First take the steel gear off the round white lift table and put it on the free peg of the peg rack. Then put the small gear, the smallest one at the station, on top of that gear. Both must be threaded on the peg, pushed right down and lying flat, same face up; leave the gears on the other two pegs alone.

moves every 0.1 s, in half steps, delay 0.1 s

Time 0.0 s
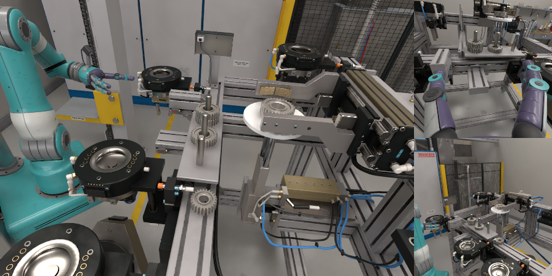C537 R439590426595507471472486405106t500437622i510562623m490562623e394546391

hold
R500494500
R500480500e500482500
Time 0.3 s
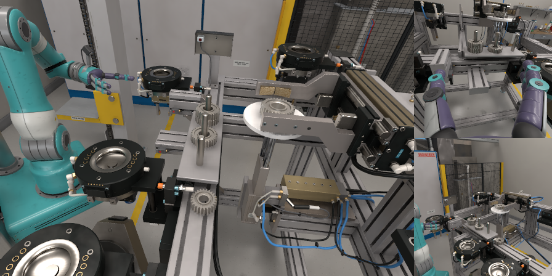C537 R439589426595507471472486405106t500437622i510562623m490562623e394545391

R500464500e500464502
R500454500e500454500
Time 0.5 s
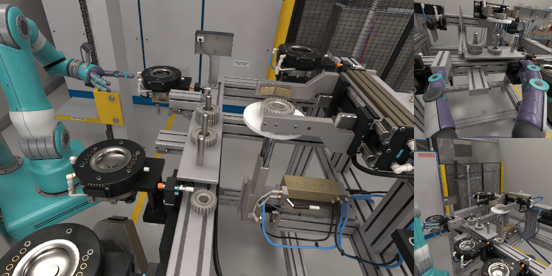C537 R439586426595507470472486405106t500437622i510562623m490562623e394542391

R500450500e500456496
R500450500e500456496
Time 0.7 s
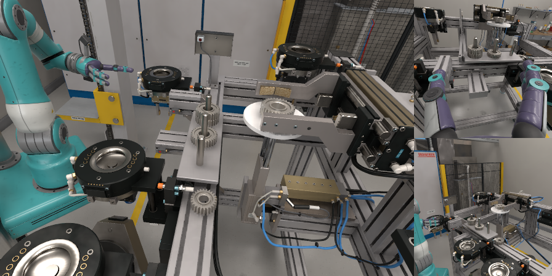C537 R439580426595507471472486405106t500437622i510562623m490562623e394537390

R500460500e500458502
R500476500e499464510
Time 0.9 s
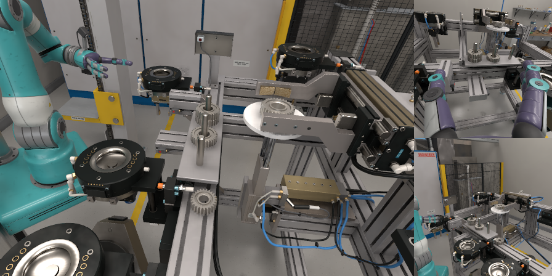C537 R439576426595507471472486405106t500437622i510562623m490562623e394534390

hold
hold
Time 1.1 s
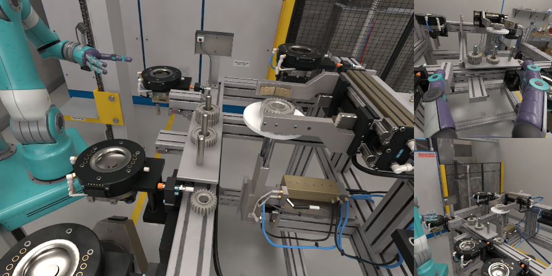C537 R439574426595507471472486405106t500437622i510562623m490562623e394530391

hold
hold
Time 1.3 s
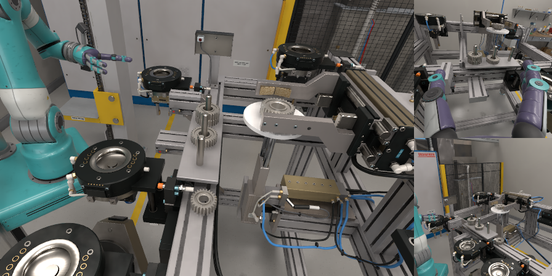C537 R439574426595507471472486405106t500437622i510562623m490562623e393530391

hold
R521494490501502510500t500507500i500493500m500493500
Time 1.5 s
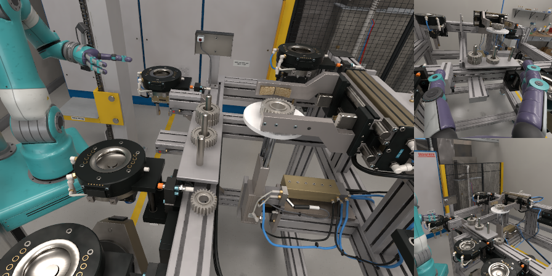C537 R439574426595507471472486405106t500437622i510562623m490562623e393530391

R543486478502502520500t500512500i500488500m500488500
R556478464503502526500t500511500i500489500m500489500
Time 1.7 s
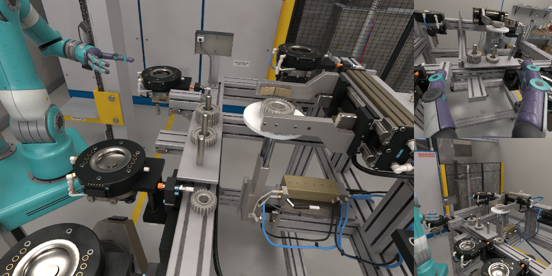C537 R444573423594514470472485405099t500443623i510556624m490556624e394530385

R559474456505502531500t500509499i500490499m500490499
R556474450505500531500t500507499i500490499m500490499
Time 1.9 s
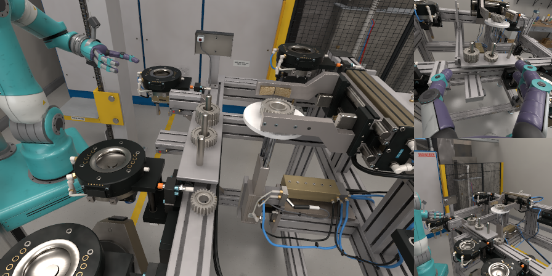C537 R448572420592522469472484405089t500448623i510551624m490551624e394530381

R550476445505496527500t500506500i500489500m500489500
R542478442503494524500t500506500i500488500m500488500
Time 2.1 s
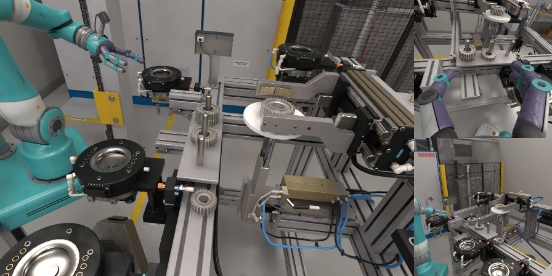C537 R456569413589536470475482405076t500453622i510543623m490543623e388533368

R536482443501494524500t500507500i500488500m500488500
R532486447499492524500t500507500i500490500m500490500
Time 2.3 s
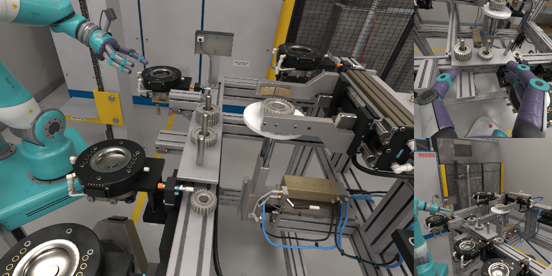C537 R459567408586542472478482404068t500455622i510538623m490538623e385534365

R527490451498492522500t500508500i500495500m500495500
R525494454498490520500t500508500i500497500m500497500
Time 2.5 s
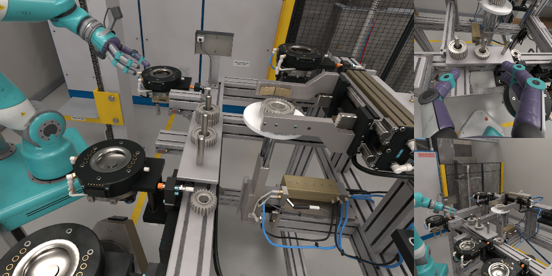C537 R462566402583550474482480404058t500460622i510532623m490532623e378536364

R524496460498488520500t500508500
R526498465498488518500i500493499m500493499
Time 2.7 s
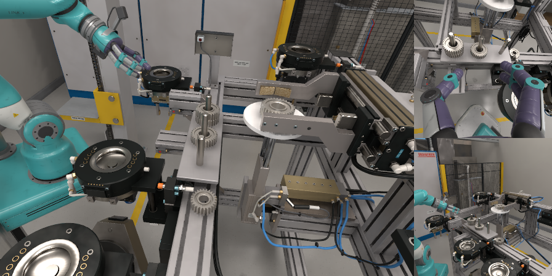C537 R465566397579557478489477403051t500466622i510531623m490531623e369537368

R530502467501488514500t500502500i500499500m500499500
R536506468503488510500t500506499i500496500m500496500
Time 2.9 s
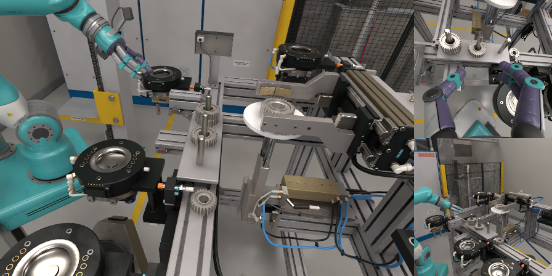C537 R468566393576562481495477403045t500468622i510527623m490527623e366537374

R540506466503488508500t500501500i500502501m500502501
R542510464503488506500i500502500m500502500
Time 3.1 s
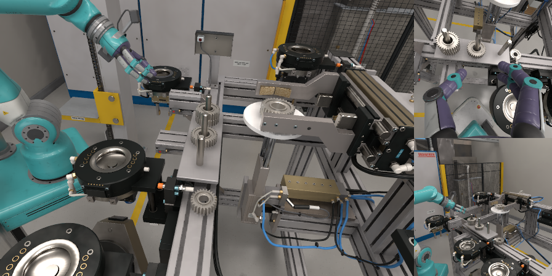C537 R471567391575564485499478402043t500470622i510527623m490527623e366536378

R542514462506490505500
R543520458506492503500
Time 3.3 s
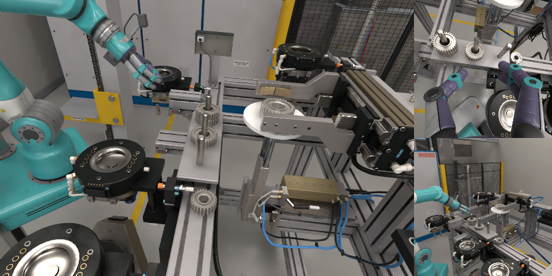C537 R477568386574566490504480402045t500470622i510529623m490529623e369534387

R543524458508494503500
R541530458510496501500
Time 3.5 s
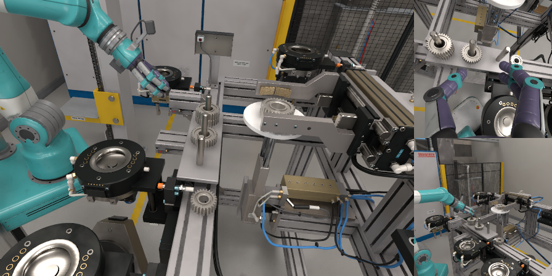C537 R481571381573568494507483402046t500469622i510529623m490529623e374533390

R539536458510496499500
R535540455512496499500
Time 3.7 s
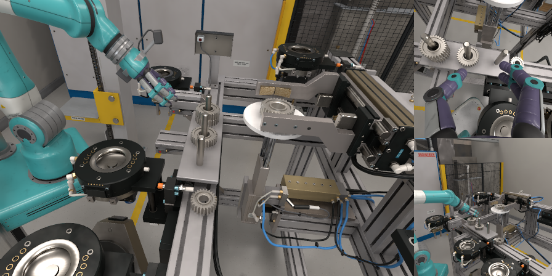C537 R485574378573568496508486401046t500469622i510530623m490530623e377532391

R533542457512498497500
R533544457513500495500
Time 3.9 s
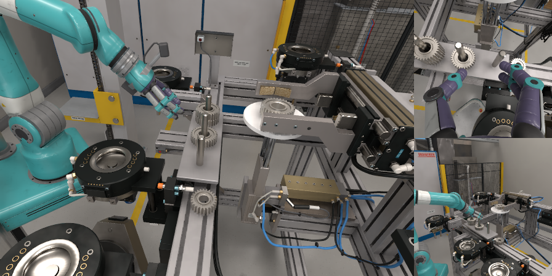C537 R489579372574567501509492401046t500469622i510530623m490530623e386530391

R529542457513502495500
R522534462511504495500
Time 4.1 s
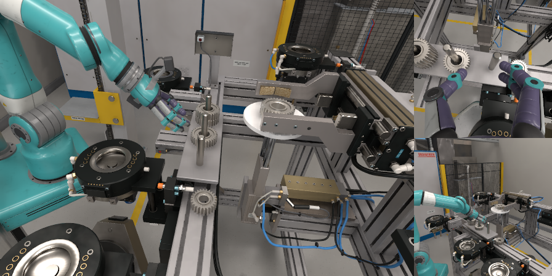C537 R492584367575566504509497400046t500469622i510530623m490530623e391530389

R513524471509504495500
R506512485
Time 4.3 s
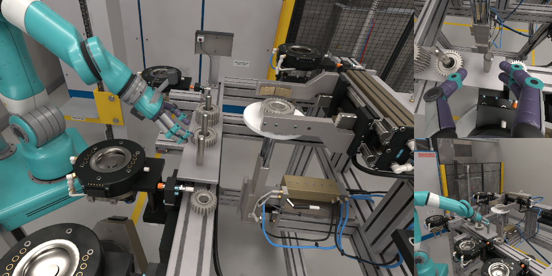C537 R494587363576565505507500400046t500469622i510530623m490530623e395530388

hold
hold
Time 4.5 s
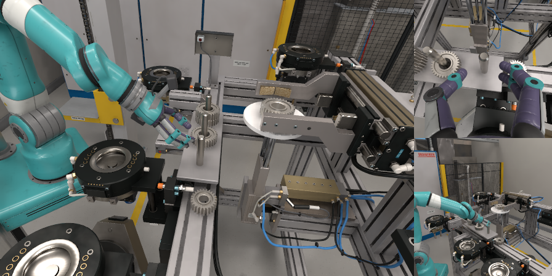C537 R494587363576564505507500400046t500469622i510530623m490530623e395530388

R500500502
R502504500t500504500i500496500m500496500
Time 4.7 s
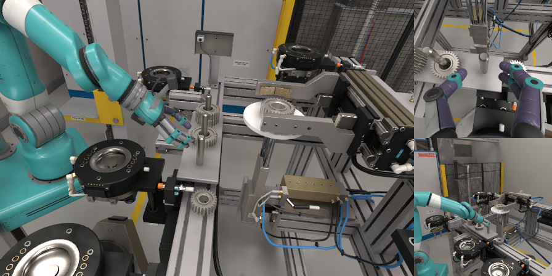C537 R494587363576564505507500400046t500469622i510530623m490530623e395530388

R508526501t500505500i500495500m500495500
R516550500t500505500i500495500m500495500
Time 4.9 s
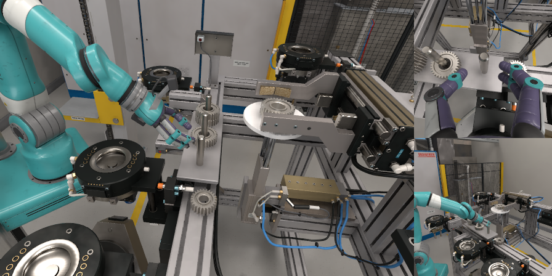C537 R495590363577564505507500400041t500472622i510527623m490527623e396530387

R522560498t500505500i500495500m500495500
R526560499t500509500i500492500m500492500
